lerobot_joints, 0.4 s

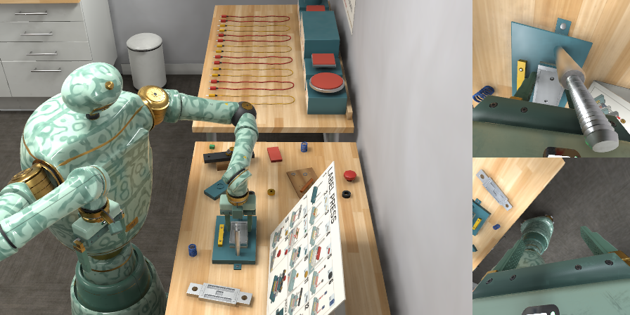R joints 126 64 -85 124 -114 136 -167, 360 -278 1143, 0 0 -100, 0 -100 0, 110. L joints 73 50 -83 117 101 -103 39, 418 210 844, 1 0 -100, 86 50 1, 56. Torso joints 299. Base. Camera 1171 -887 2147, -45 65 -61, 84 55 -3
{"right_j1.pos": 125.9, "right_j2.pos": 64.4, "right_j3.pos": -85.1, "right_j4.pos": 123.8, "right_j5.pos": -114.4, "right_j6.pos": 136.5, "right_j7.pos": -167.3, "right_grip.pos": 100, "left_j1.pos": 72.9, "left_j2.pos": 50.0, "left_j3.pos": -83.2, "left_j4.pos": 116.8, "left_j5.pos": 100.9, "left_j6.pos": -102.9, "left_j7.pos": 39.0, "left_grip.pos": 51, "t1.pos": 299.4, "forward.pos": 0.0, "left.pos": 0.0, "turn_left.pos": 0.0}

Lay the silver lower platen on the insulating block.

{"right_j1.pos": 125.9, "right_j2.pos": 64.4, "right_j3.pos": -85.1, "right_j4.pos": 123.8, "right_j5.pos": -114.4, "right_j6.pos": 136.5, "right_j7.pos": -167.3, "right_grip.pos": 100, "left_j1.pos": 72.9, "left_j2.pos": 50.1, "left_j3.pos": -83.2, "left_j4.pos": 116.9, "left_j5.pos": 101.0, "left_j6.pos": -103.0, "left_j7.pos": 39.0, "left_grip.pos": 73, "t1.pos": 299.5, "forward.pos": 0.0, "left.pos": -0.1, "turn_left.pos": 0.0}
